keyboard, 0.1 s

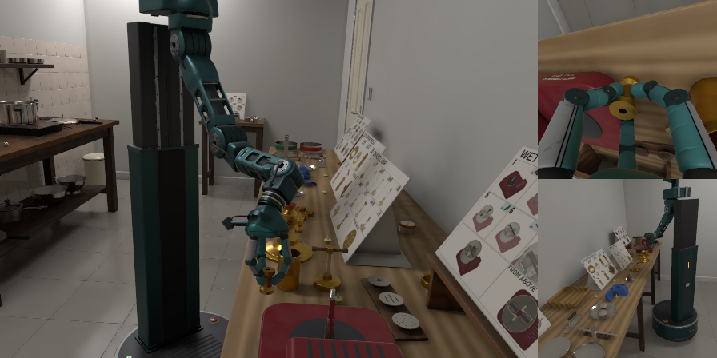R 12 449 804, 3 95 -31, 69 20 69, 14, tips 0 -14 152, 12 7 151, -15 9 152. Base. Camera 535, 1 26 96, 100 -4 0

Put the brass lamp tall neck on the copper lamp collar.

> r9 z3
